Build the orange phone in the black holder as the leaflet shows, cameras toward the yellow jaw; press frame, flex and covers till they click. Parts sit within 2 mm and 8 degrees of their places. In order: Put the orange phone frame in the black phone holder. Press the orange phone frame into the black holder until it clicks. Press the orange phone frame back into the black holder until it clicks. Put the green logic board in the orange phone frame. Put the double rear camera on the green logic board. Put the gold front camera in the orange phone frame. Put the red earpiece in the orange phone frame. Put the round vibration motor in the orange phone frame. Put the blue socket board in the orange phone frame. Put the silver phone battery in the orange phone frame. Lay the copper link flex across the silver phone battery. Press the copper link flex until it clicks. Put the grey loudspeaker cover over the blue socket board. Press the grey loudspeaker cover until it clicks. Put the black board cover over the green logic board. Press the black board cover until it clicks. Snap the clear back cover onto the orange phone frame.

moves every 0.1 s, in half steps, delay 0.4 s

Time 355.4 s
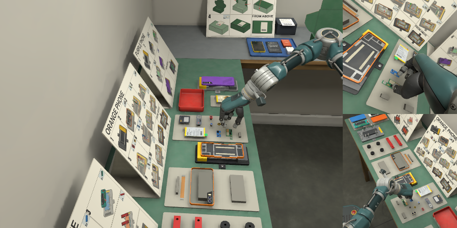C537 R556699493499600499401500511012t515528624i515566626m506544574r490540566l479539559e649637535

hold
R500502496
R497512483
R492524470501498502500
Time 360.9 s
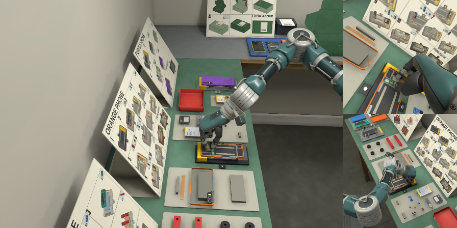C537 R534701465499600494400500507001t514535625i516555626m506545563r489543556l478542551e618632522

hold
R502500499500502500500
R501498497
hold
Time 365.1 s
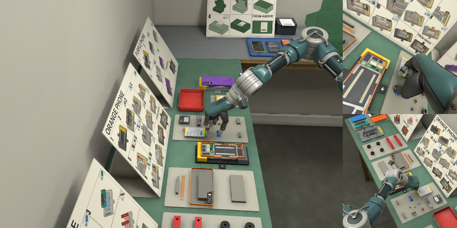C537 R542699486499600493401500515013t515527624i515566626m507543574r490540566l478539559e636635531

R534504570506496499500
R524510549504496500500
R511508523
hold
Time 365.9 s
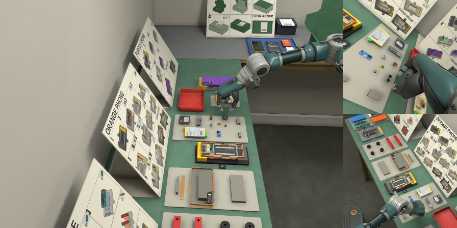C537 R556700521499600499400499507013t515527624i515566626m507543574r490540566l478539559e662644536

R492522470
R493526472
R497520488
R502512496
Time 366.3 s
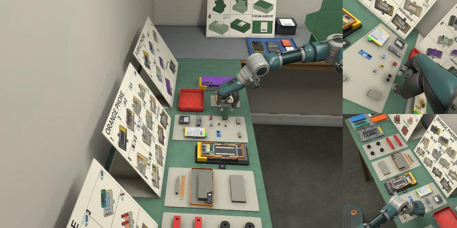C537 R556700521499600500400499507013t515527624i515566626m507543574r490540566l478539559e662644536

R502504499
hold
hold
hold
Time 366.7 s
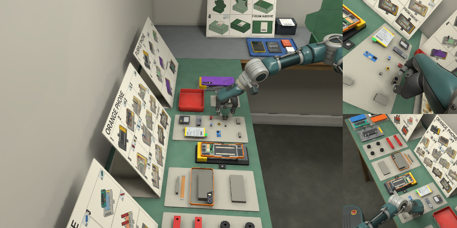C537 R555705517499600500400499507013t515527624i515566626m507543574r490540566l478539559e659644536

Rt500506500i500494500
hold
Rt500506500i500494500
Rt500503499i500496499
Rt501509497i502491497m500500498r500500498l501500499
Rt501509497i502490497m500500497r500500497l501500497
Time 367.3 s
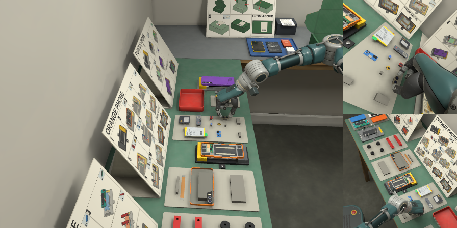C537 R555705517499600499400499507012t515528625i515566626m507543574r490540566l478539559e659644536

Rt501509498i502491498m500500497
Rt500510497i501490497m500500497r500500497
Rt501511497i501489496m500500497r500500497l500500498
Rt501512496i501488495m500500497l501501498
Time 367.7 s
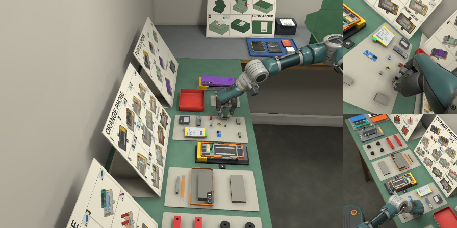C537 R555705517499600500400499507002t515534624i516559625m507543574r490540566l479539559e659644536

Rt501513496i502487495m500500497r500500497l501501498
Rm500500497r500501497l501501498
R501492497
R499480494m500500497r500501497l500500498
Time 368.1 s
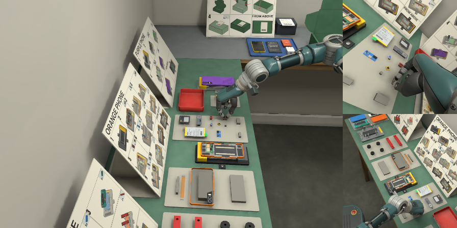C537 R555705517499600499400499507002t515534624i516558625m507543570r490540562l479539556e659644536

R490462476
R479454449498500501500
R464466419m500501498r500501499l500501499e447466492
R453486397497502499500
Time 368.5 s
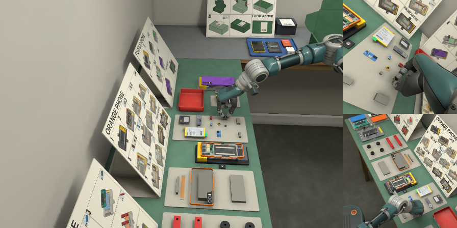C537 R555705517499600499400499507002t515534624i516558625m507543566r490541559l479540553e659644536

R448498380496502500500
R446500374495502499500m500501499r499501499l500501499
R445498372496502500500e394472465
R444498373496502500500e394472458
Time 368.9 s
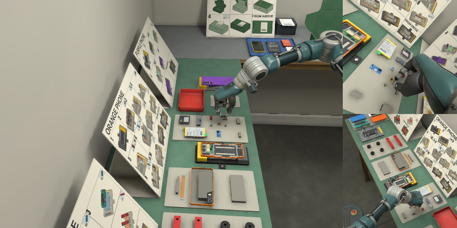C537 R550698506499600498400499507002t515534624i516558625m507544564r490541557l479540552e654640536

R449500382494502501500e400482452
R454502395e415488455
R467508420
R478514443498500501500
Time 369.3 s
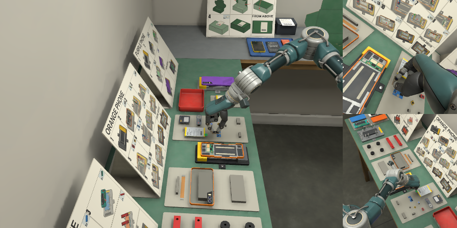C537 R540698481500600495400500509003t515534624i516558625m507545563r490542556l478542551e633634530

R490514471
hold
hold
hold
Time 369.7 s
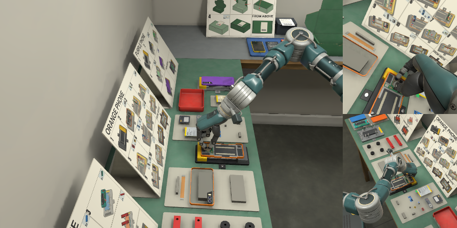C537 R531699461500600492400501510003t515534624i516558625m507545563r490542556l478542551e615631520

hold
R501504497
R501508497500502500500
hold
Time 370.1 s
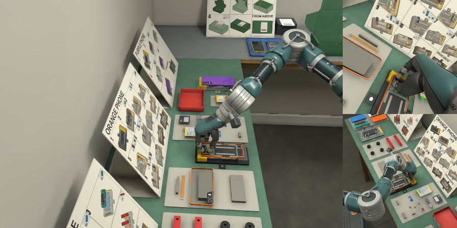C537 R530700459500600492400501510003t515534624i516558625m507545563r490542556l478542551e612632519

R502502499
hold
hold
R501498497501498502500
hold
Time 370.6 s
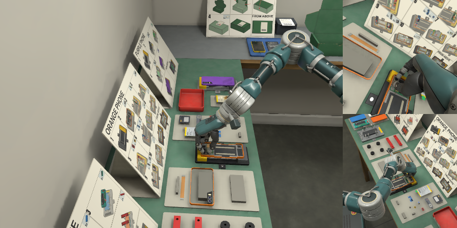C537 R530702459500600491401501510003t515534624i516558625m507545563r490542556l478542551e612632519

R502500499500498500500
R502500499
hold
hold
R501498497500502500500
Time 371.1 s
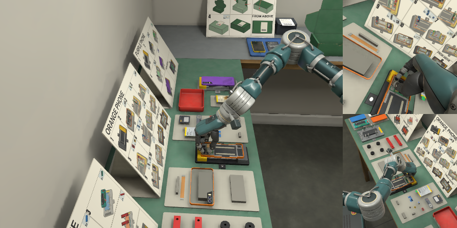C537 R530702459499600492400500509003t515534624i516558625m507545563r490542556l478542551e612632519

hold
hold
R501500497501502502500
hold
R502500496
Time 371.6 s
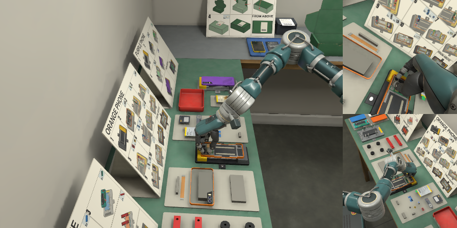C537 R530702460500600491400501510003t515534624i516558625m507545563r490542556l478542551e612632519

hold
hold
Ri502488496r500501500
Rt501510497i501492497m500500502r500500502l500499501
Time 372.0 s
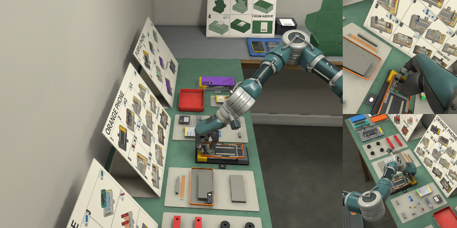C537 R530702459499600492401500511003t515534624i516558625m507545563r490542556l478542551e612632519

Rt501503499i500499499m499498506r500498506l501498505
Rt500498500i499504500m500497508r500498505l500499506
Rt500497500i499504500m499499508r500498507l501498507
Ri499504501
R501498497m500501504r500500504
R501492497i500500501l500500501
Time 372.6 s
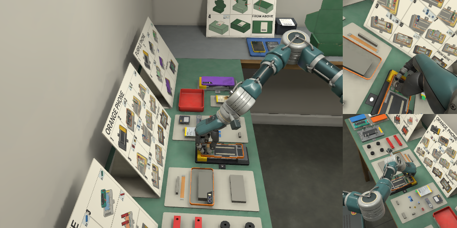C537 R530702459499600492401500511002t515534624i516559625m506544566r490541560l478540553e612632519

R502486499i500499500
R503482505
R503484512
R502490511
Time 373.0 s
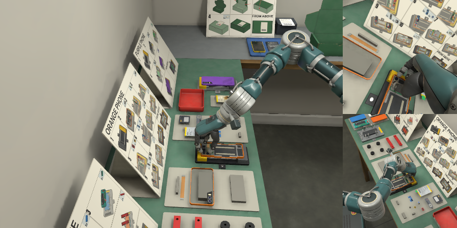C537 R530702459499600492401500511007t515531624i515563626m506543573r490540565l479539559e612632519

hold
hold
R501498497
hold
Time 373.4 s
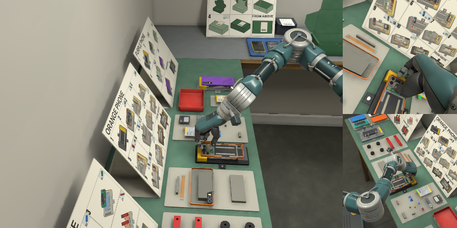C537 R531699461499600492401500511007t515531624i515562626m507544574r490540566l478539559e614631520

R501500495502500496500t501498501i500502500
R502504487507496491500
R500504481509494488500t500499500e475484478
R500504481511494487500
R502506487508496490500
R503514494
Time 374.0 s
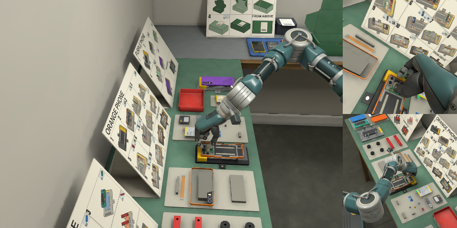C537 R531698462500600492401501511007t515531624i515562626m507544574r490540566l478539559e614631520

R503514498
R505508497
R507500496
R510498497
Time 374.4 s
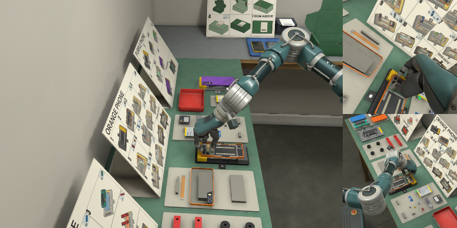C537 R531700459508600498401508507009t515530624i515564626m507544574r490540566l478539559e609628515

R508496498
R505494497
R501488502
R497480511
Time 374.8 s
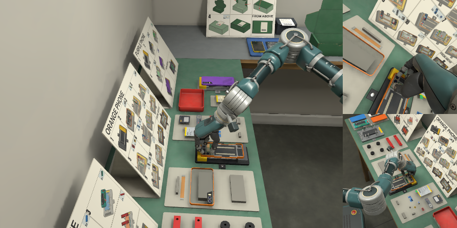C537 R532702459508600499401509507009t515530624i515564626m507544574r490540566l478539559e609629515

R496480514
R498488508
hold
hold
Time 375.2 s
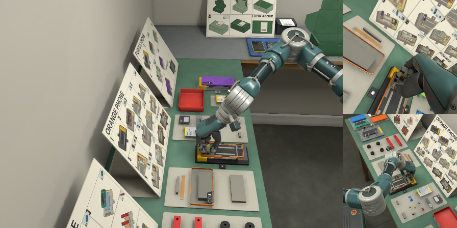C537 R533700459508600499401508507009t515530624i515564626m507544574r490540566l478539559e610629516

hold
R509500511500512500500t500497500i500502499
R517502529500526500500
R528504551501544502500t500498500i500502500e524492514
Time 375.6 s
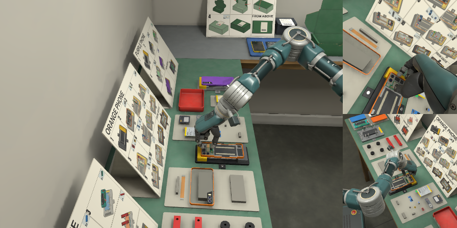C537 R532698461508600499401508507009t515530624i515564626m507544574r490540566l478539559e611628517

R533504564501556502500
R538502573501564502500
R540500576500568500500
R541498581500570500500e530496515
R542500580500570500500e525496511
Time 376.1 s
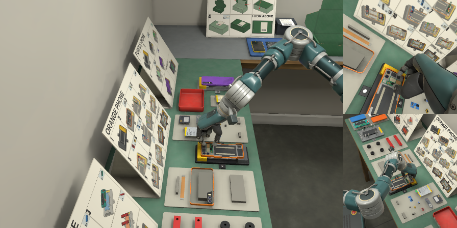C537 R535699467508600497403508523013t515527624i515566625m507544574r490540566l478539559e614628518

R542500580501570497500e523500512
R542500580500568496500e522506513
R538500575498564497500e520504511
R534502566499558498500
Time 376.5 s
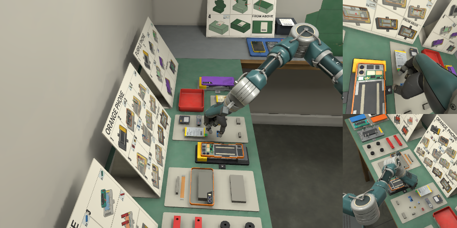C537 R542699482505600493424508564013t515527624i515566626m507544574r490540566l478539559e620627522

R527512549501544497500
R519522533501530497500
R510520517501516497500
hold
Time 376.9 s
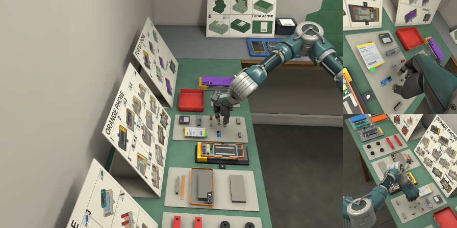C537 R549699499503599490461510592013t515527624i515566626m507544574r490540566l478539559e625627525

hold
hold
hold
R492506498
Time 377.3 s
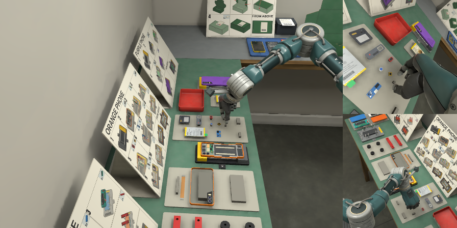C537 R553703507502599489484511598013t515527624i515566626m507544574r490540566l478539559e627629526

R484512496
R479516496
R482514497498500501500
R490516499
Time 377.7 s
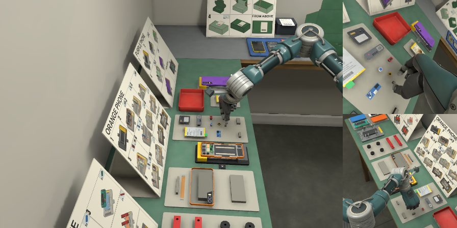C537 R553703507502599489484511598013t515527624i515566626m507544574r490540566l478539559e626629526

R498516497
R503510494
R503502489
R504500486
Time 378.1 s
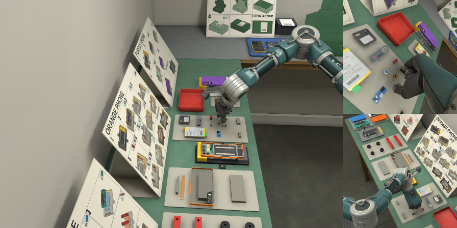C537 R549706507502599489484511598013t515527624i515566626m507544574r490540566l478539559e623631525

R503500485
R503496489i499500500
R501488495
R501472497
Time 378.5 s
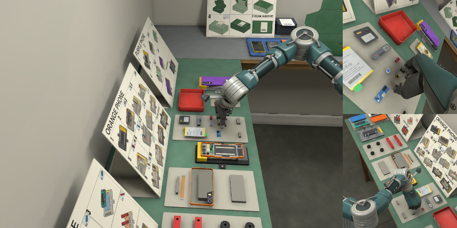C537 R549708506501599489484511598013t515527624i515566626m507544574r490540566l478539559e622632525

R502460499e508480498
R502468499
hold
R501498497
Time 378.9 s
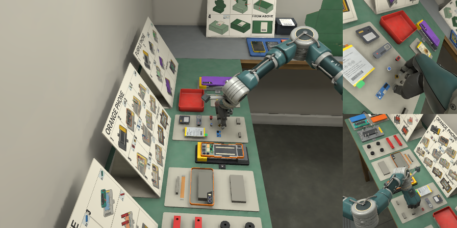C537 R549707504501599489484511598013t515527624i515567626m507544574r490540566l478539559e622631525

hold
hold
Rt500499500i500502500
Rt500491502i500511502
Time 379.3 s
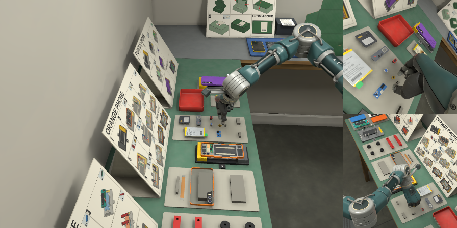C537 R549702504501599489484511598013t515527624i515567626m507544574r490540566l478539559e623628524

Rt500477502i500525501
Rt501468500i500533498
Rt501469497i501527497
Ri500516497
Rt500490498
Ri500502499
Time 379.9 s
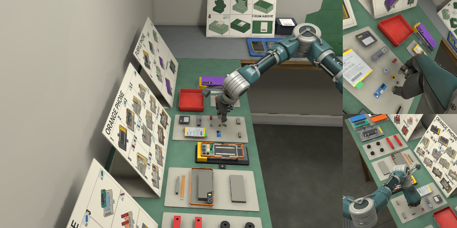C537 R549702504501599489484511598027t515519626i515578627m507544574r490540566l478539559e623628524

hold
R501500497500494500500t499510501i500495501
R500500500501486502500t500512501i500491501
R500500500502474503500t500514501i500489500
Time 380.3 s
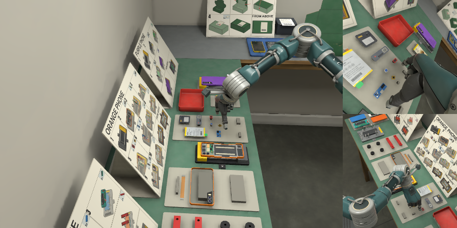C537 R549702504501599489484511598071t516488623i515605624m507544574r490540566l478539559e623628524

R501500502503464505500t500510497
R500502500504454507500t500511491
R499504503504450507500t501513483i500495491
R499504503504448507500i501490483e543510519
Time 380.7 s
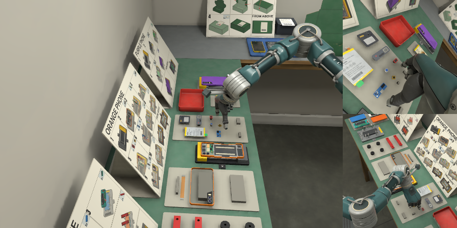C537 R549702504502599489480511597060t515495624i515597626m507544574r490540566l478539559e624629525

R499504503503448505500t501510490i501489483
R499502503503448505500t501510496i501491489
R499504503503448505500t501510499i501490497
R499504503503448505500t501511500i501489500
